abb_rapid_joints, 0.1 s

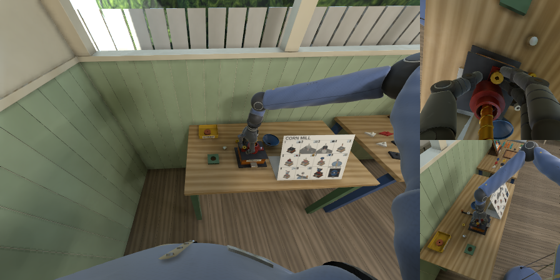R joints 98 31 -122 102 -61 1 133, 746 -167 884, 0 1 -100, 90 43 1, 35, tips 0 -27 177, 15 30 179, -15 31 179. Torso joints 798. Base. Camera 138 3 1613, 67 8 -74, 11 -99 0
MoveAbsJ [97.8,31.4,-122.2,101.8,-60.5,0.8,133.5], vmax, fine, tool0;
g_MoveTo 35.3;
Set_thumb [0.0,-27.4,176.5];
Set_index [15.2,29.9,178.7];
Set_middle [-15.2,30.7,179.0];
Set_torso [798.2];
Set_base [0.0,0.0,0.0];

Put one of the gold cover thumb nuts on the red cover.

MoveAbsJ [97.7,28.9,-122.6,97.4,-60.4,2.9,132.6], vmax, fine, tool0;
g_MoveTo 29.2;
Set_thumb [0.0,-27.7,176.6];
Set_index [15.2,26.0,177.9];
Set_middle [-15.2,21.2,176.7];
Set_torso [799.1];
Set_base [-0.2,-0.3,-0.1];
